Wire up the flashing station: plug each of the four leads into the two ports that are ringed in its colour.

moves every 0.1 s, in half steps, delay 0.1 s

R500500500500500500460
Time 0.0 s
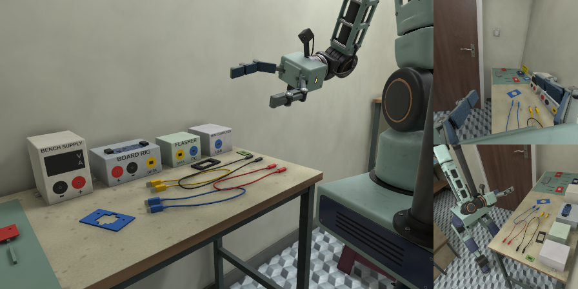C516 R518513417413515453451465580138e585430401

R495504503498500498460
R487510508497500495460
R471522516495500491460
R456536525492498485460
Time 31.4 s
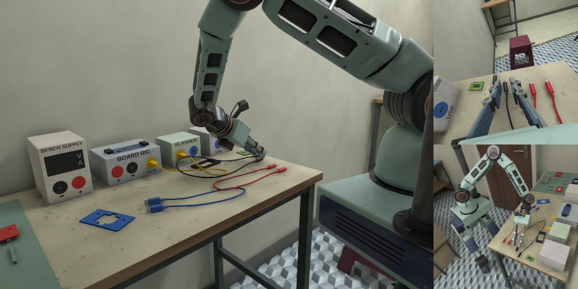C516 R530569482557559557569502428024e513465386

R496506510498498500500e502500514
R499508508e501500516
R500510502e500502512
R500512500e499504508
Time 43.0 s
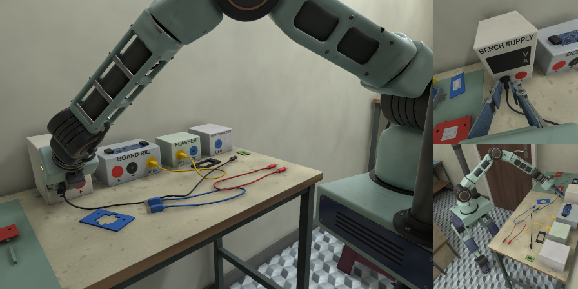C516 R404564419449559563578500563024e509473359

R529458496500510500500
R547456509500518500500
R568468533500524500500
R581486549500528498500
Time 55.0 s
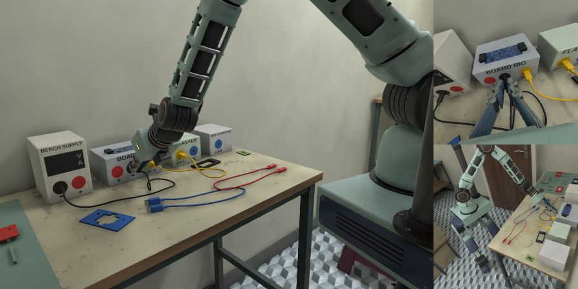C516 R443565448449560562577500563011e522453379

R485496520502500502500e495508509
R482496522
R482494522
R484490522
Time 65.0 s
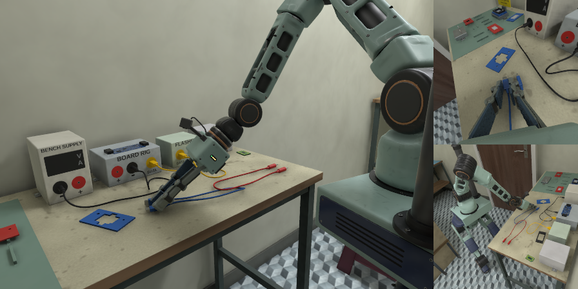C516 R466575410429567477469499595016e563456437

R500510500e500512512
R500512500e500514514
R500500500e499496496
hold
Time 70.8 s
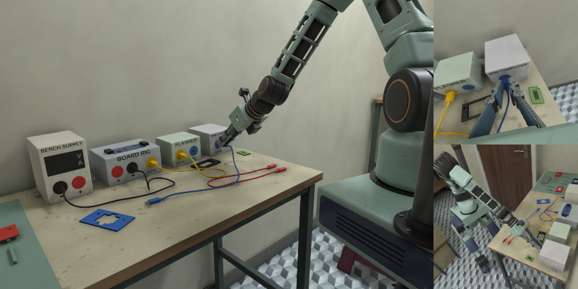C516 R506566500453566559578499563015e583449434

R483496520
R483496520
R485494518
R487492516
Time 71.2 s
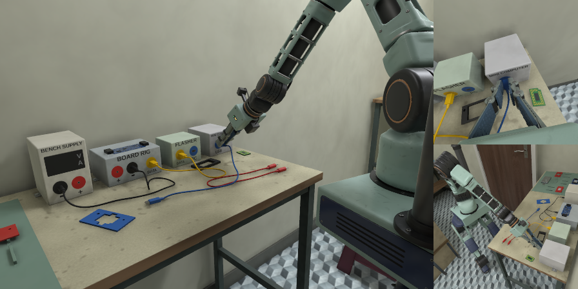C516 R505566501454567558578499563015e581449434

R490494511
R495498505
R500498500
R502500498
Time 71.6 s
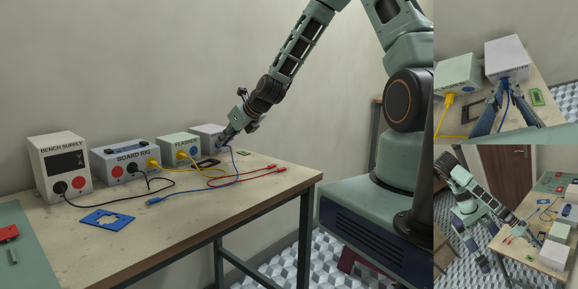C516 R505566501454566559578499563015e582449434

R503498496502500502500
hold
hold
R500498500
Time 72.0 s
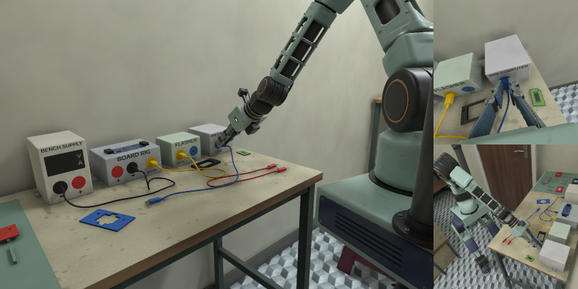C516 R505567501453565559578499563015e583450435

hold
hold
hold
R500500500
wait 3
R500500500500500500510
R500500500500500500509
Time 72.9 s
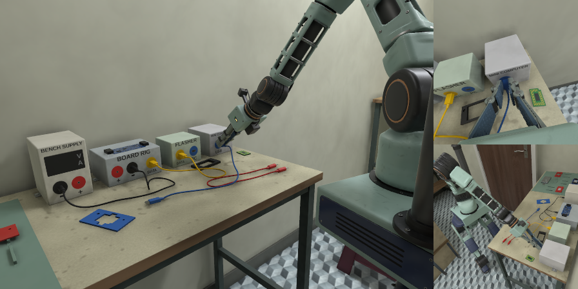C516 R505567501453565559578499563015e583450435

hold
hold
R500498498
R505486495
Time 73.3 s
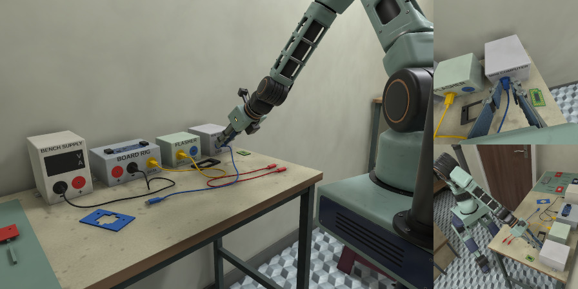C516 R505566501453565559578499563024e583450435

R506474487500498500500
R502460472500488500500
R493454456502476500500
R479466438502468502500
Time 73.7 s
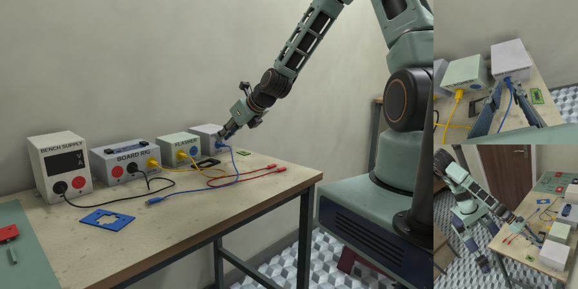C516 R505560497449565557574499567024e586446431

R463484425500462502500
R456496420500462502500
R454502420502462502500
R454504420502460502500
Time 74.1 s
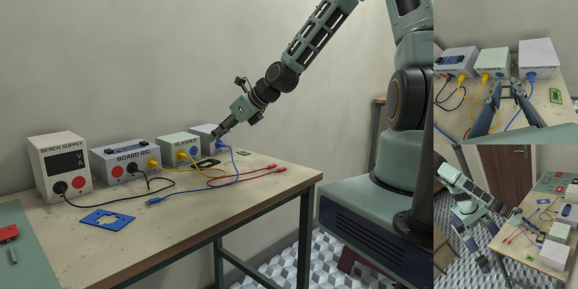C516 R498557480436565541553499585024e595445429

R454504420500460502500
R456502420500462502500
R456504420500462502500
R456506420500460502500
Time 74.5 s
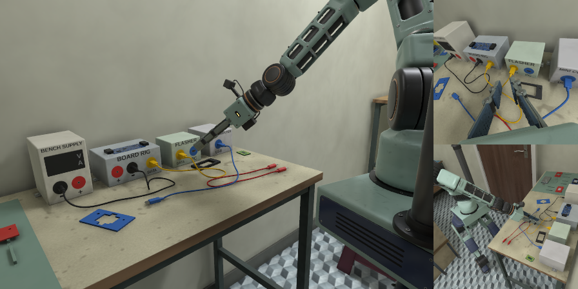C516 R488558463426564521527499596024e600451435

R457504423500462502500
R456504420500462502500
R456506418500462502500
R457506423498462502500
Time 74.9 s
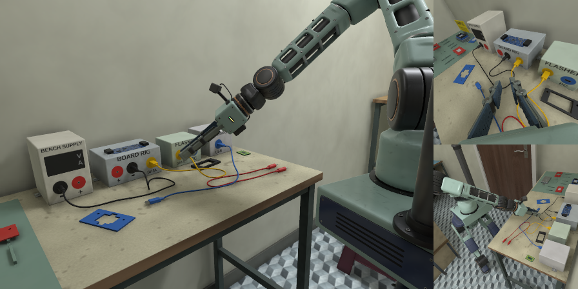C516 R478560446423564499498499600024e600459442

R458508421498460502500
R457514423498462502500
R459524427500464502500e463568545
R463536440500466502500e463578545
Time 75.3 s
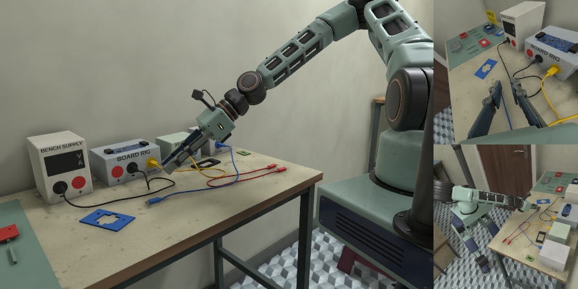C516 R468562429426563476470500595024e595470451

R470542457498470502500e464578539
R483538477498482502500e474554524
R491528491500492500500e486532514
R498516498
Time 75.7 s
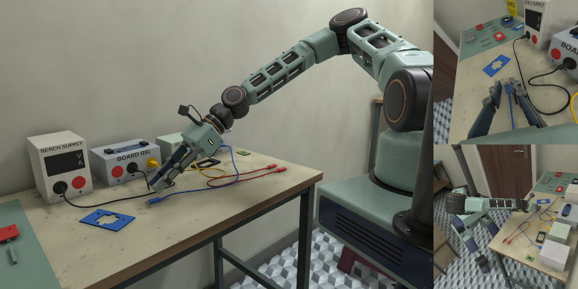C516 R463571421431562462452500588024e587484459

hold
hold
hold
hold
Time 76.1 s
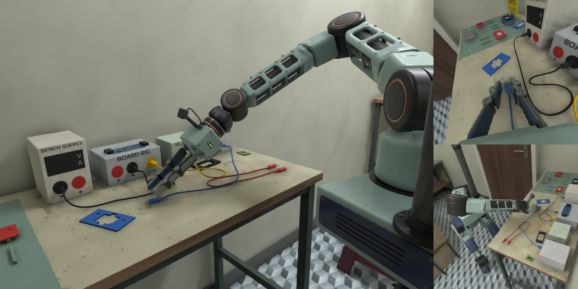C516 R463572421432562462452500588024e587487460

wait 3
R500504500
R502510500
R502512502
R502510500
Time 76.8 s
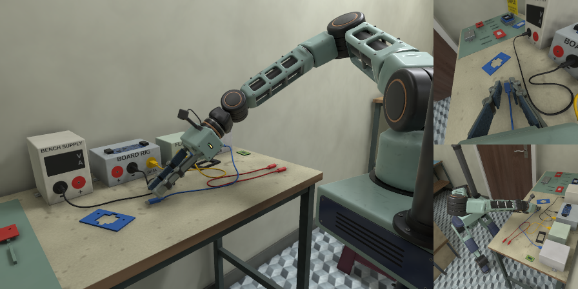C516 R463573421432562462452500588024e587487460

R500510500
R500512500
R500512500
R502512500
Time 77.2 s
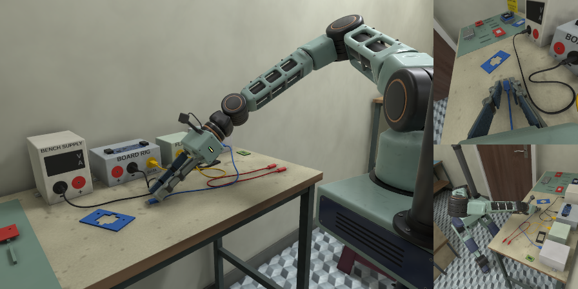C516 R463575421432562462452500588024e586489461

R500512500
R500512500
R500500500
hold
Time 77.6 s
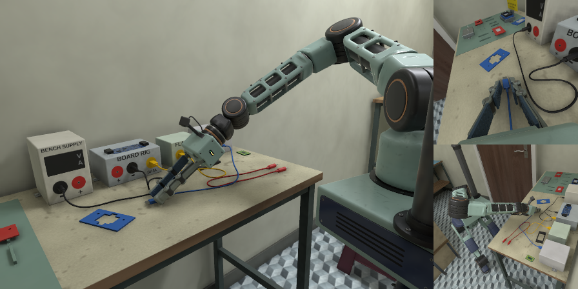C516 R464577421431562462452500588024e586490461

hold
hold
hold
hold
R500500500500500500476
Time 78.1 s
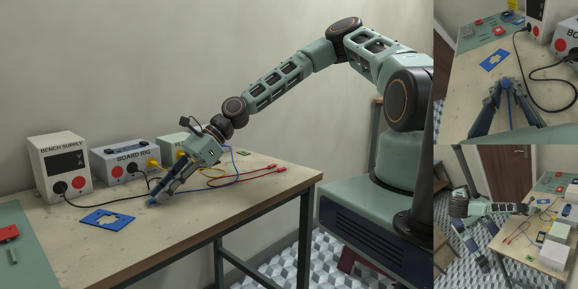C516 R464577421432562462452500588024e586490461

hold
hold
hold
hold
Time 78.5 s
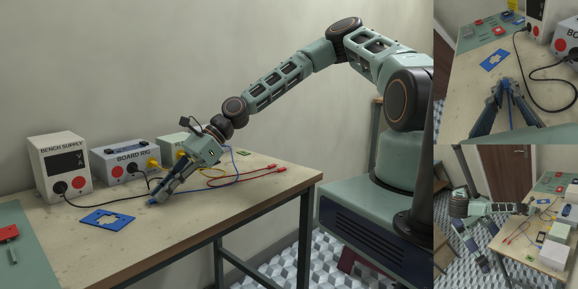C516 R464577421432562462452500588015e586490461

hold
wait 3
R499490504
R503476507500502502500
R508460513500512502500
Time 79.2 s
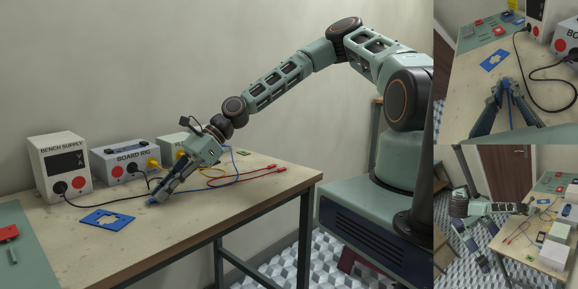C516 R463576421431562462452500588015e586489461

R513448520500524500500
R515442531500530500500
R518446539500534500500
R523454546500536500500
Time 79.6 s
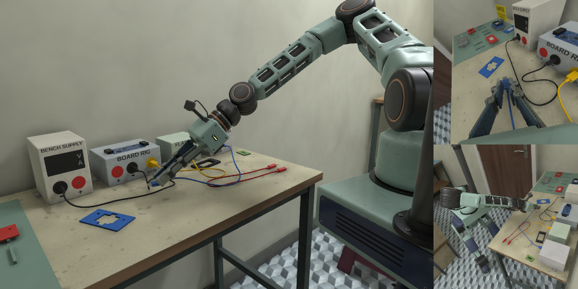C516 R466566425426562474466500594015e591475455

R527462551500538500500
R530470555500538500500
R532478558500538500500
R533486562500538500500
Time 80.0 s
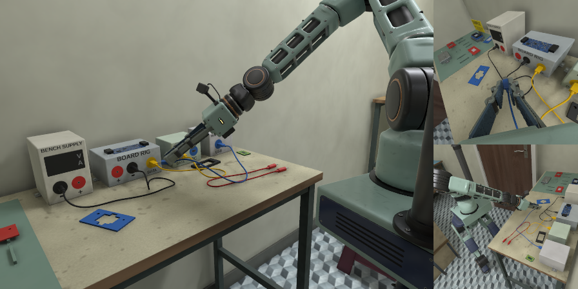C516 R472557436421562495494499600015e594458443

R533490562500538500500e491452452
R535494564500538500500e483454451
R535494562500536500500
R533496564500538500500
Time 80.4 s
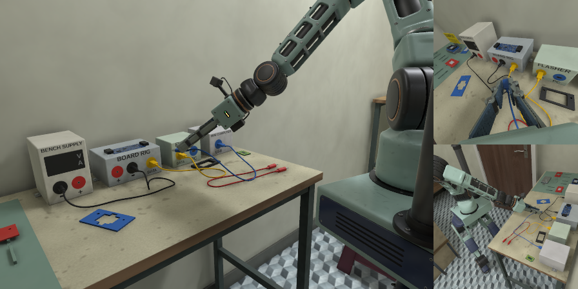C516 R479554450423561518522500597015e594448433

R533500564500540498500
R531506561500538498500
R529510563500538498500
R521522562500538500500
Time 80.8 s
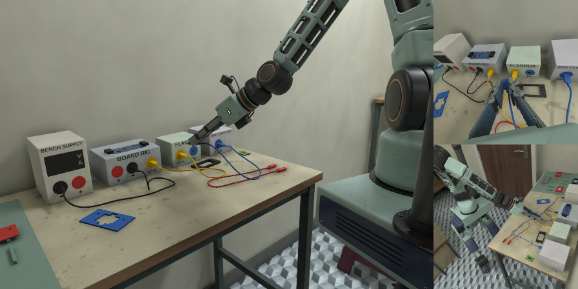C516 R486554464431561539549500587015e588442425

R511534556500536500500
R501546545500534498500
R493552533500532498500
R491544521500520498500
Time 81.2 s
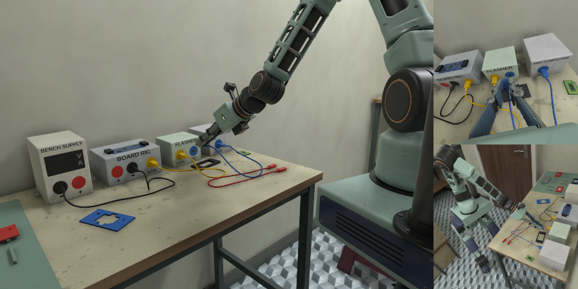C516 R489560476444560556571500571015e577445429

R492532511500508498500
R495516505500502500500
hold
hold
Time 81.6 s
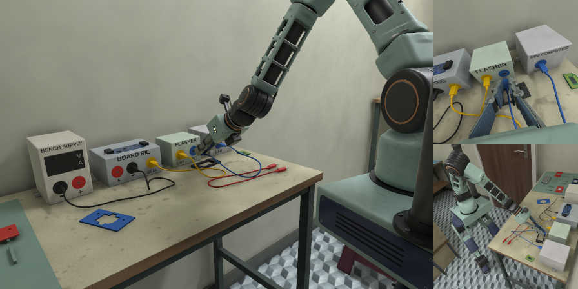C516 R488567480450561562577499564015e570451434

hold
hold
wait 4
R495500503500502498500
R493498507501504494500
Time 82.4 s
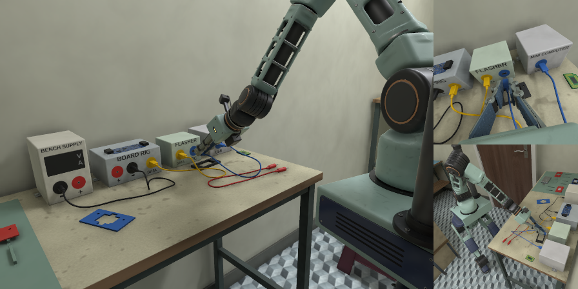C516 R488567480450561562577499564015e570451434

R491498509501504496500
R491498509
R493500509
R493500509
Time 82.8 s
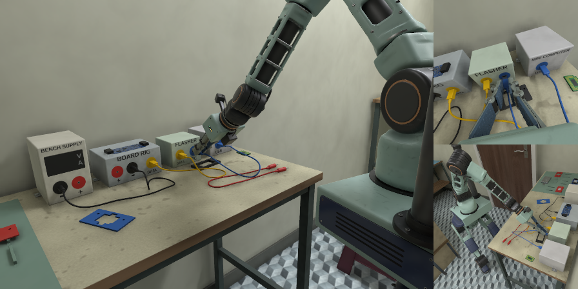C516 R486566482452561563579498562015e567451433

R493500509
R490500513
R488500514
R485498518502500500500
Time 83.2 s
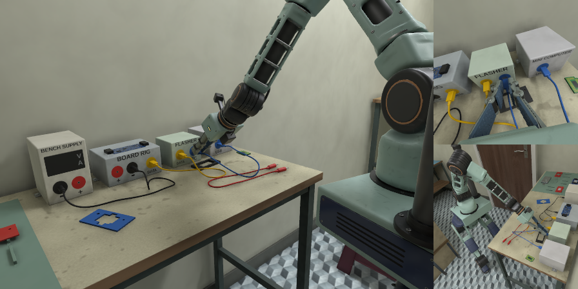C516 R485566483453562563579498562015e567451434

R483496520
R480496523
R482494522
R487492516
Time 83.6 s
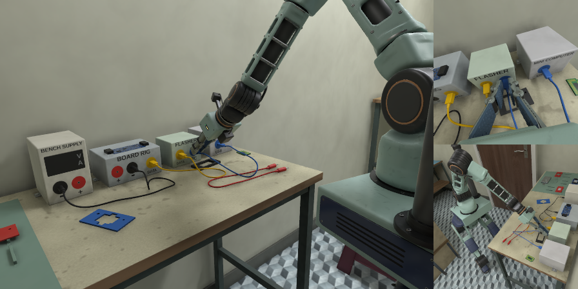C516 R484566484454563562579497562015e566451433

R492494511
R497498504
R500500500
R503500496
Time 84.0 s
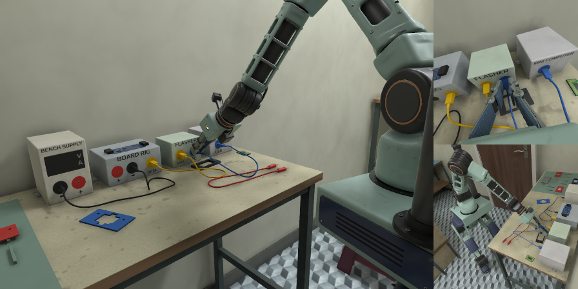C516 R484566484453562562578497562015e566451433

R503500496
hold
hold
R500500500
hold
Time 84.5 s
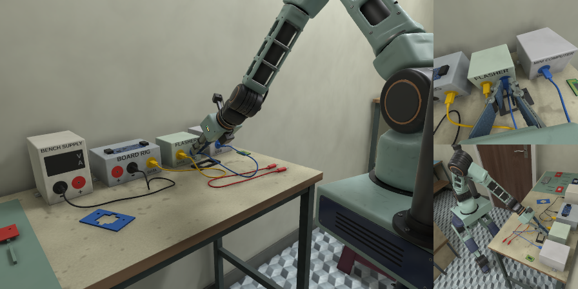C516 R484567484452561563578497562015e567452434

hold
hold
R500500498500500500510
R500500498500500500509
hold
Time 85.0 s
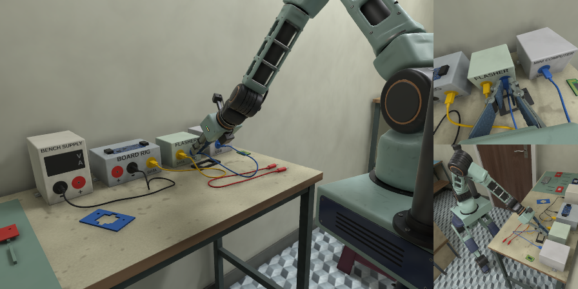C516 R484567484452561563578497562018e567452434

hold
R502496500
R505486495
R510474489500506500500
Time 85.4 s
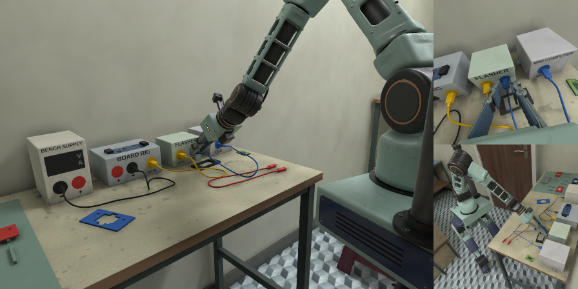C516 R484566483452561563578497562024e567451434

R516466486500516500500
R523466485500526500500
R531474485500534500500
R539484484500536500500
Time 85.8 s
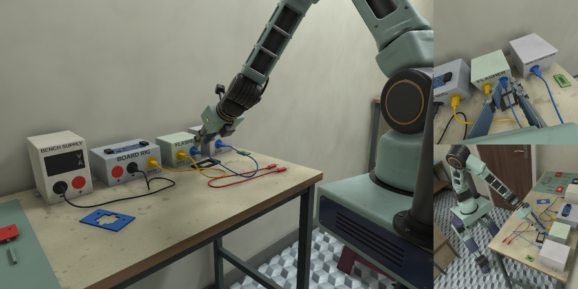C516 R488559480461561569586498550024e566446426

R545492485500536500500
R547496487500538500500
R545500487500538500500
R545502487500538498500
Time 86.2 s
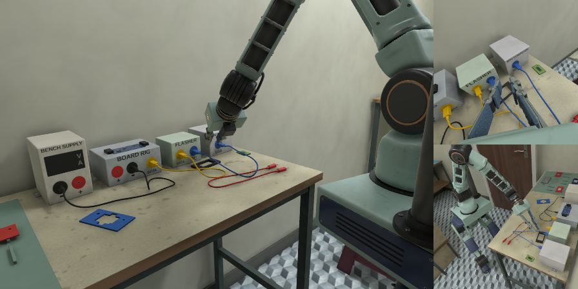C516 R498557477481561577597499525024e562443420

R545502487500538498500
R545502485500538500500
R545504485500536500500
R547504487500536500500
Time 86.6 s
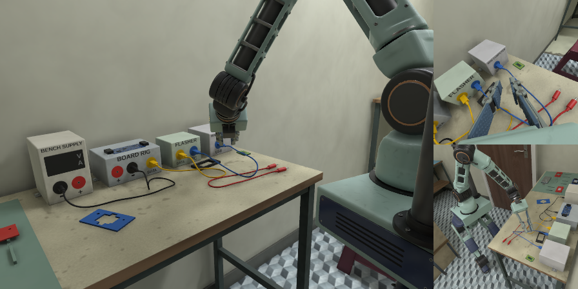C516 R508557474503561580600499497024e557444419

R545504487500538500500
R545504487500538500500
R545504485500538500500
R547506485500536500500
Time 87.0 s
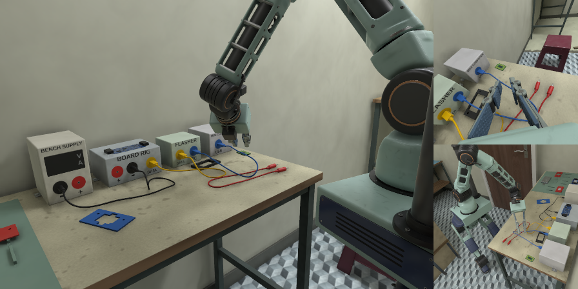C516 R517558471524561576595500469024e554446420

R545506485500536500500
R543508486500536500500
R543512486500538500500
R542516488500538500500e490524525
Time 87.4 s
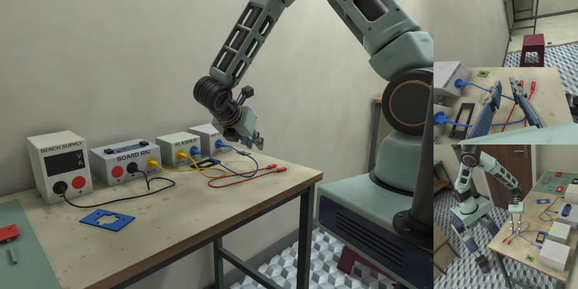C516 R527560468543561566583501445024e551448422

R540520490500536500500e491526529
R535526493500536500500
R527530496500532500500
R518530499500526500500
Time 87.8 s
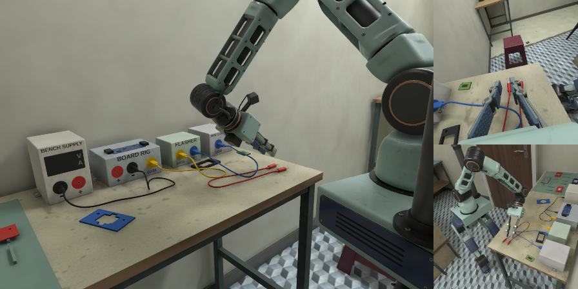C516 R535565466560561552565501424024e549453427

R512526502500516500500
R506520503
R502510500500502500500
R500502500
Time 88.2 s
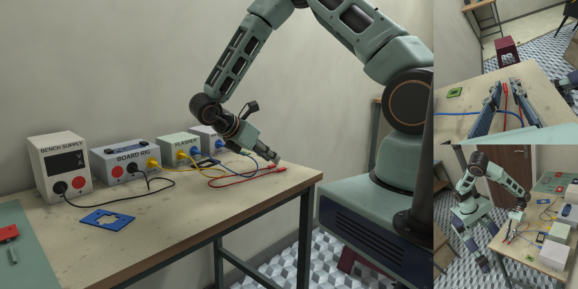C516 R538570466565561546557501418024e547459432

hold
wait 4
R500502500500498500496
R495504503
R493504507502496500500
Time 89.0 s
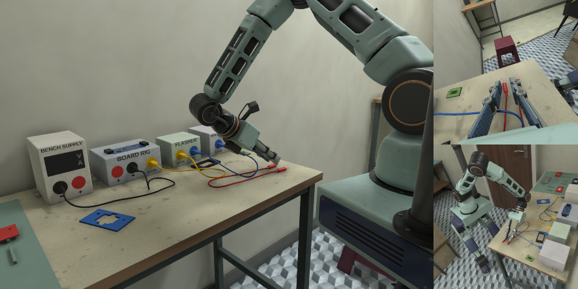C516 R538570466565561546557501418024e547459432

R493506507502496500500
R498510502
R500512500
R500512500
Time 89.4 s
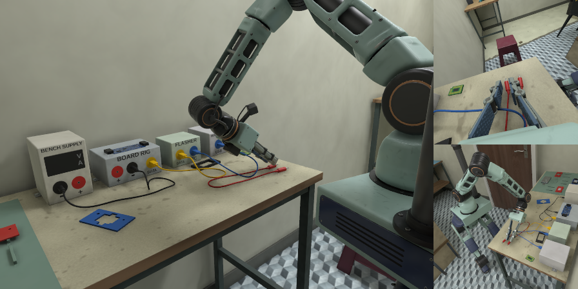C516 R536571467564561548559502419020e545460432

R500510500
R500510500
R500512500
R500512500
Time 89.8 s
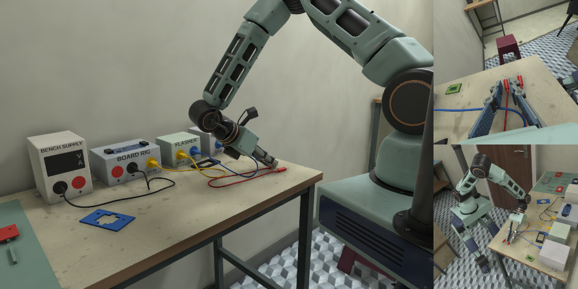C516 R536574467564561548559502419020e544462433

R500512500
R500500500
hold
hold
